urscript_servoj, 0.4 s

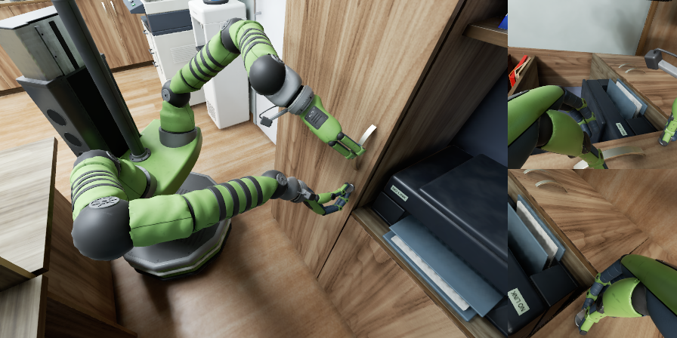R joints 30 54 54 104 53 -28 41, 795 -57 800, 71 71 0, 30 -30 -90, 7, tips 16 30 146, 23 53 142, 6 52 142. L joints -13 50 50 73 -103 66 9, 748 -76 996, 59 51 -63, -65 76 0, 46, tips 15 -10 146, 23 -71 144, 6 -71 144. Torso joints 225. Camera 668 -566 1371, -21 65 -73, 96 29 -1
servoj([0.5322, 0.9369, 0.9455, 1.8105, 0.9278, -0.4941, 0.7138]) # right
rq_move(239) # right
set_thumb([0.016, 0.030, 0.146]) # right
set_index([0.023, 0.053, 0.142]) # right
set_middle([0.006, 0.052, 0.142]) # right
servoj([-0.2277, 0.8718, 0.8796, 1.2800, -1.7905, 1.1551, 0.1538]) # left
rq_move(155) # left
set_thumb([0.015, -0.010, 0.146]) # left
set_index([0.023, -0.071, 0.144]) # left
set_middle([0.006, -0.071, 0.144]) # left
set_torso([0.225])

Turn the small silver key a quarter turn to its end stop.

servoj([0.5173, 1.0022, 0.9253, 1.8788, 0.4464, -0.7765, 0.7424]) # right
rq_move(255) # right
set_thumb([0.016, 0.056, 0.143]) # right
set_index([0.021, 0.040, 0.136]) # right
set_middle([0.006, 0.046, 0.140]) # right
servoj([-0.2277, 0.8737, 0.8792, 1.2762, -1.7898, 1.1542, 0.1511]) # left
set_thumb([0.014, -0.010, 0.146]) # left
set_index([0.023, -0.072, 0.144]) # left
set_middle([0.006, -0.072, 0.143]) # left
